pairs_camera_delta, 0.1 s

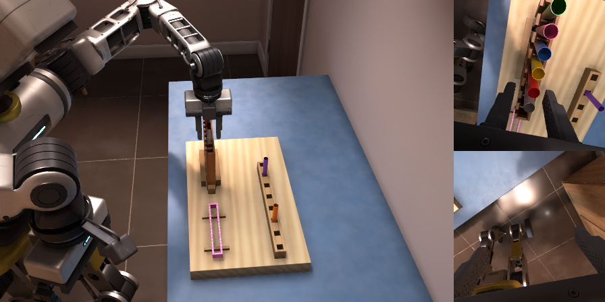R -189 180 632, 0 75 66, -26 64 -72, 110. L -45 -44 1202, 0 75 66, 100 -5 7, 36. Base. Camera 1754, 0 -75 -66

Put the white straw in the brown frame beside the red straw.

R: position x=+0 y=+0 z=+0 | L: rotation rx=+0.0 ry=+0.1 rz=-0.1 | base forward=+0 left=+0 turn_left=+0.0
